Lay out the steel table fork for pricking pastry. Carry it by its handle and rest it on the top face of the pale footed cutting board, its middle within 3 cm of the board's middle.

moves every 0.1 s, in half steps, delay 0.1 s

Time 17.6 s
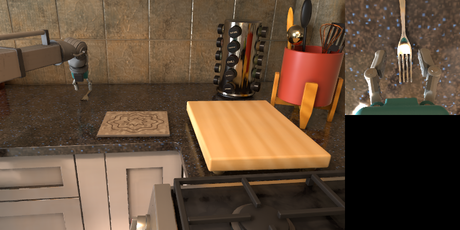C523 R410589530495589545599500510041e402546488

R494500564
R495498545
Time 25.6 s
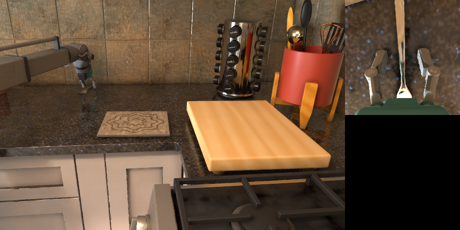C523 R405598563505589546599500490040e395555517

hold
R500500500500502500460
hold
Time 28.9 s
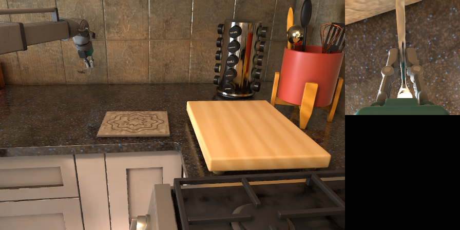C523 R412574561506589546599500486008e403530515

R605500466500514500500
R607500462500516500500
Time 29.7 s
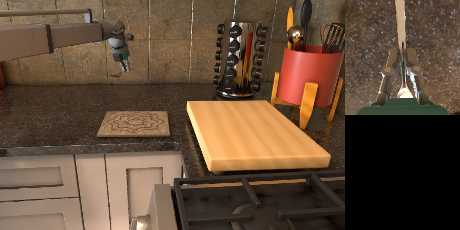C523 R457573544517588544593500464008e438530500

R597500446500514500500
R596498443500514500500
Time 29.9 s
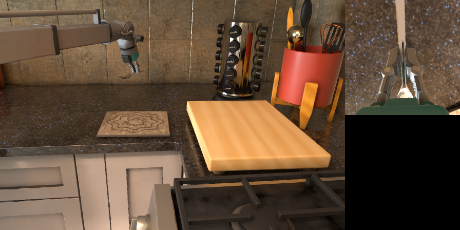C523 R468574538519588543591500458008e447531495

R594500442498516499500
R592500439498516499500
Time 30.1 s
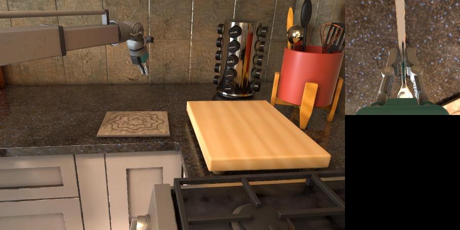C523 R478574532522588542589500454008e455531490

R590498438500516500500
R590498433500516500500
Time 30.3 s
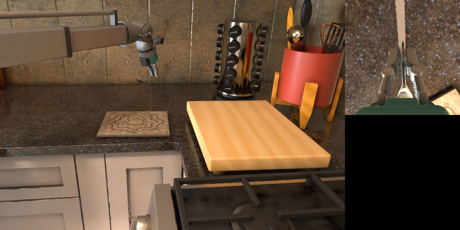C523 R488574525524588540586500448008e463530484

R588500432500514500500
R587500430500514500500
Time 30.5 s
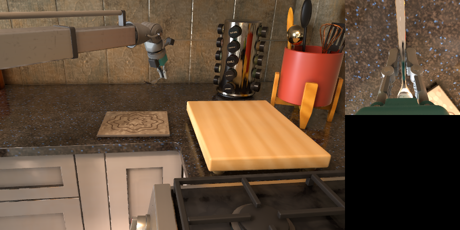C523 R498574518526588539583500443008e470530478

R584500428500516500500
R582500427499516497500
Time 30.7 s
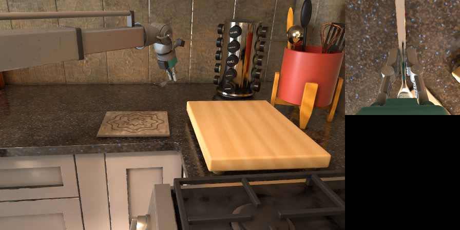C523 R507574510528588537579501439008e478530472

R580500426499516497500
R580500422500516500500
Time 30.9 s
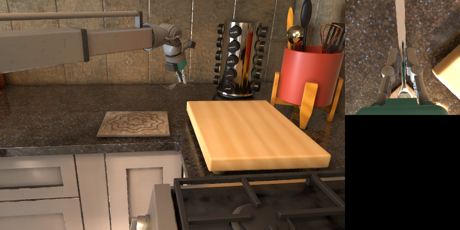C523 R516574502531588535576500435008e484531465

R576498420500516500500
R575498419500514500500
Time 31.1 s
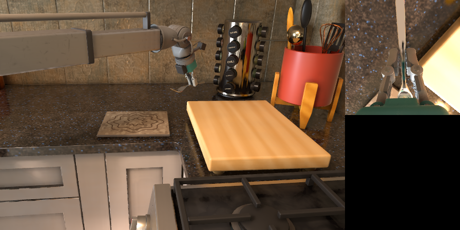C523 R525574493533588534572500430008e491531458

R573498418500514500500
R572500415498516499500
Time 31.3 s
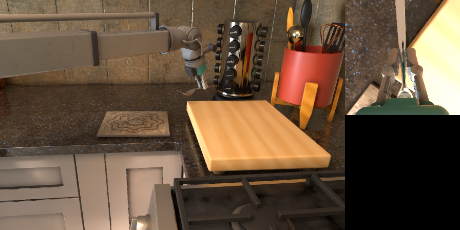C523 R533574484534588532568500427008e498531451

R568500414498516499500
R565498412500516500500
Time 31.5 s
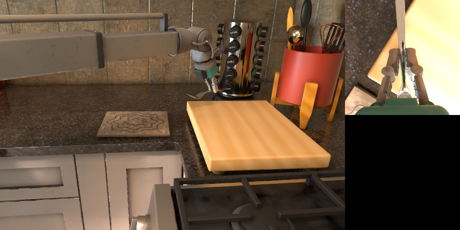C523 R541574475537588530563500423008e504531444

R564498409500516500500
R561498410500514500500
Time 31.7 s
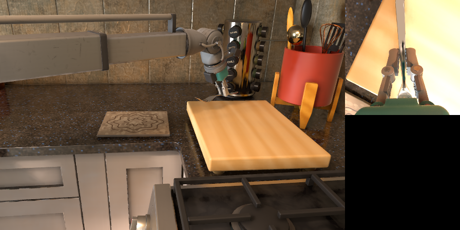C523 R548574465538588528559500419008e509531436

R554500415500514500500
R548500423498512499500
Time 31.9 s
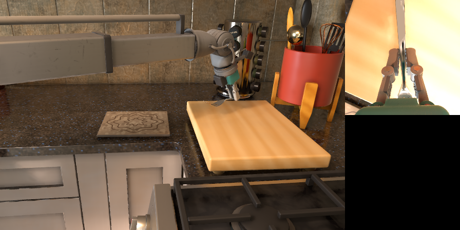C523 R554574455539588526554500416008e514531428

R535498439498510499500
R524500456500508500500
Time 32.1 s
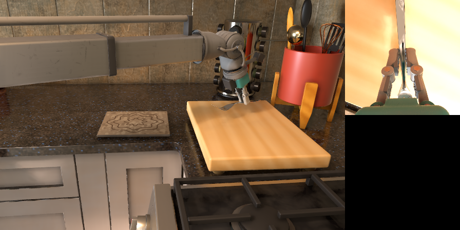C523 R559574447541588524551500414008e517531423

R514498478
hold
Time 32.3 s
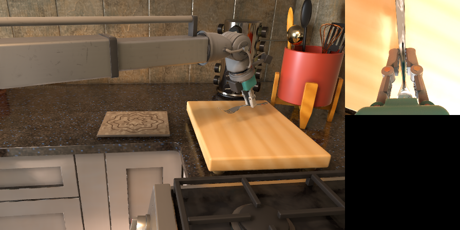C523 R561574443541588523548500413008e519531420

R500500500
hold
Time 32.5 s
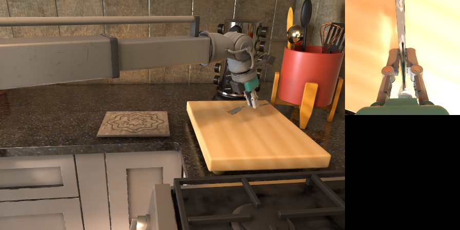C523 R561574443541588523548500412008e519531420

hold
R500510500e500510500
R500526500e500526500
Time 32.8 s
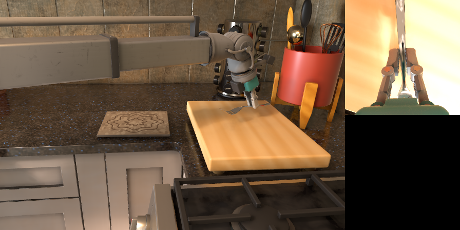C523 R561574443541588523548500412008e519531421

R500540500e500538500
R500544500e500544500
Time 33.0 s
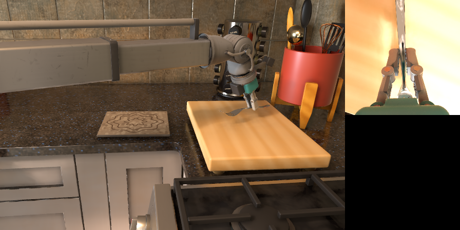C523 R561577443541588523548500412008e519535421

R498538499e500540500
R498524499e500524500
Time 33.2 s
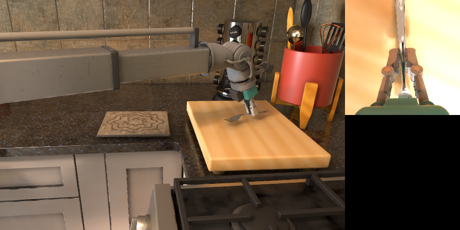C523 R561582443541588523548500412008e519540420

hold
hold
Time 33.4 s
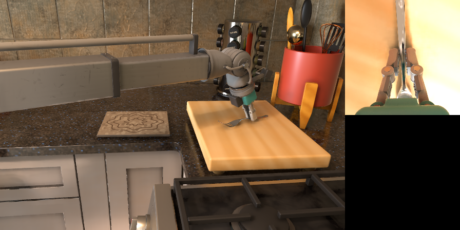C523 R561584443542588523548500413008e519541420

hold
hold
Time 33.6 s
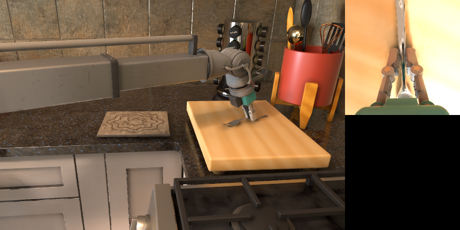C523 R561584443542588523548500413008e518541420

R500500500500500500500
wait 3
R500500500500500500540
R500500500500500500540
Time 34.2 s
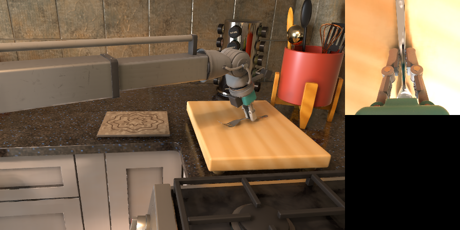C523 R561584443542588523548500413008e518541420

R502500501500500500540
R500500500500500500538
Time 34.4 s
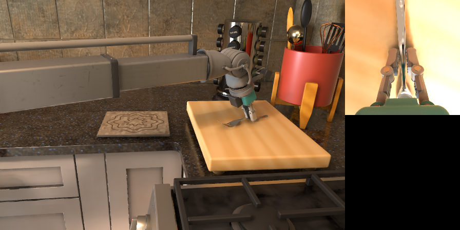C523 R561584443542588523548500413015e518541420

R500500500
hold
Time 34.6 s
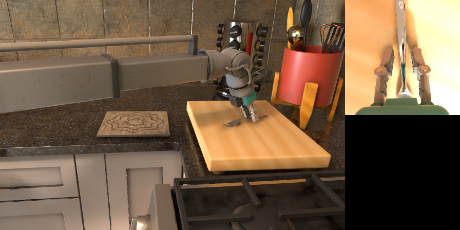C523 R561584443542588523548500413031e518541420

hold
hold
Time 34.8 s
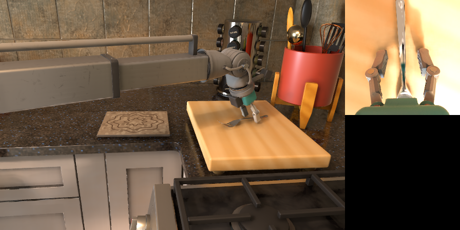C523 R561584443542588523548500413048e518541420

hold
hold
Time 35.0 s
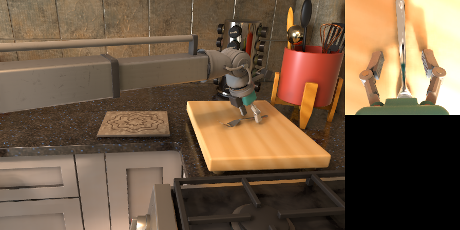C523 R561584443542588523548500413050e518541420

R500498500
R500488500e500488500
R500472500e500472500
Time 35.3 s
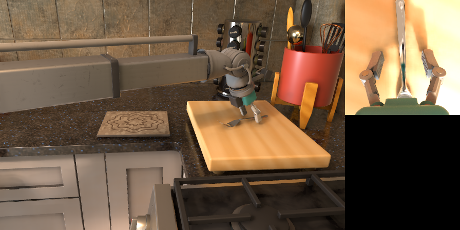C523 R561583443542588523548500413050e518540420

R498454499e498460499
R498444499e495456497
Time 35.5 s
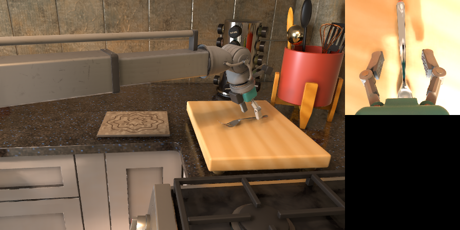C523 R561579443542588523548500413050e518536420

R500442500e496456498
R500446500e498456499
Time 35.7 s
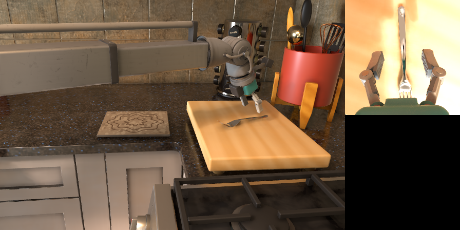C523 R561573443543587524548500413050e518531420

R500446500e500456500
R500446500e500456500
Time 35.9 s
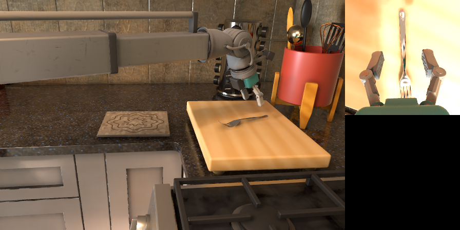C523 R561567443543587524548500413050e518526420

R500446500e500456500
R500452500e502456501
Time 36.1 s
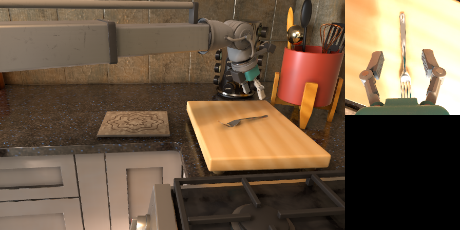C523 R561563443543587524548500413050e518521420

R500466500e505462503
R500484500e504482502
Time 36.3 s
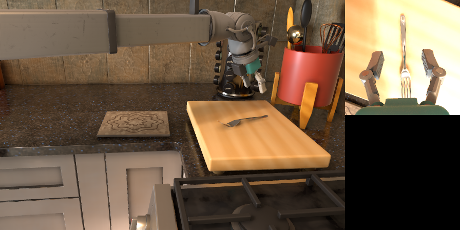C523 R561559443542588523548500413050e518516420

hold
hold
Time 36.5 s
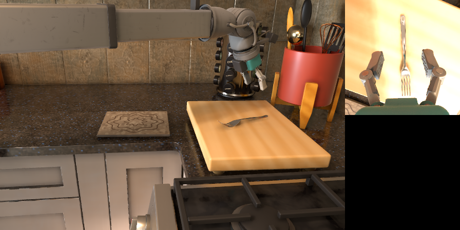C523 R561559443542588523548500413050e518516420

hold
hold
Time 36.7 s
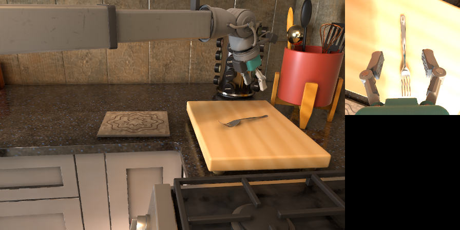C523 R561559443542588523548500413050e518516420

hold
hold
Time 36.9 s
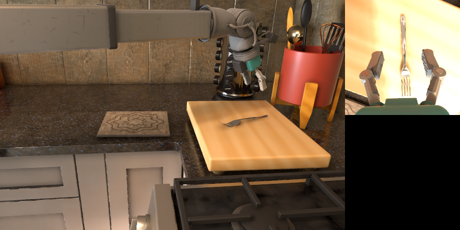C523 R561559443542588523548500413050e518516420

hold
hold
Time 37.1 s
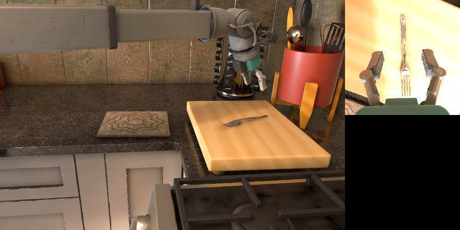C523 R561559443542588523548500413050e518516420

hold
hold
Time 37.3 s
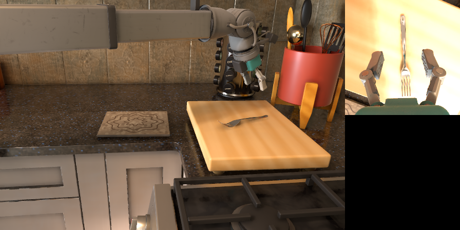C523 R561559443542588523548500413050e518516420

done
